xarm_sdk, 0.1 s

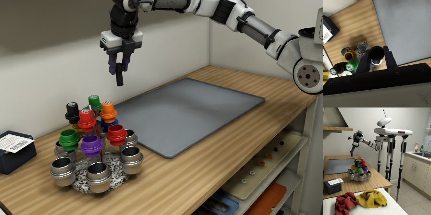R 715 300 276, 37 -5 -93, -15 -99 0, 32. Base. Camera 9 853 541, 63 -65 -41, -73 -68 -5
arm.set_servo_cartesian([715.1, 299.9, 275.8, -179.8, -21.9, -8.8])
arm.set_gripper_position(249)
base.move(0.0, 0.0, 0.0)

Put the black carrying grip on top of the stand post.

arm.set_servo_cartesian([695.7, 353.3, 287.8, -179.8, -21.9, -8.3])
arm.set_gripper_position(163)
